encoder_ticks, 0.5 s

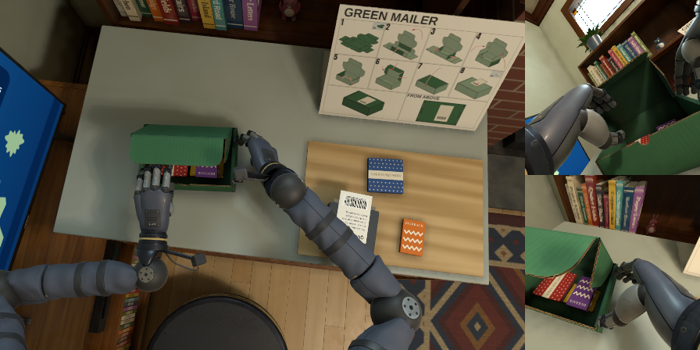R joints 56 33 -64 92 51 -50 65, 617 -32 245, -5 57 -82, 100 3 -4, 84, tips 13 -3 124, 18 96 125, 4 96 125, -13 96 121, -28 97 106. L joints 42 38 -81 120 -45 -84 91, 548 113 290, 82 7 -57, -57 -5 -82, 49, tips 15 -15 124, 21 -79 126, 4 -79 125, -13 -80 122, -27 -81 109. Torso joints 652. Base. Camera 351 -127 1214, 24 3 -97, 11 -99 0
2682,2418,1321,3090,2630,1484,2792,84,13,-3,124,18,96,125,4,96,125,-13,96,121,-28,97,106,2526,2478,1129,3412,1539,1095,3080,49,15,-15,124,21,-79,126,4,-79,125,-13,-80,122,-27,-81,109,652,0,0,2048

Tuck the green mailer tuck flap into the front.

2672,2406,1318,3080,2615,1485,2803,80,15,-3,124,17,91,126,4,95,125,-13,96,121,-27,97,106,2527,2479,1130,3409,1541,1098,3082,50,15,-14,124,21,-79,126,4,-79,125,-13,-80,122,-28,-81,109,652,0,0,2048
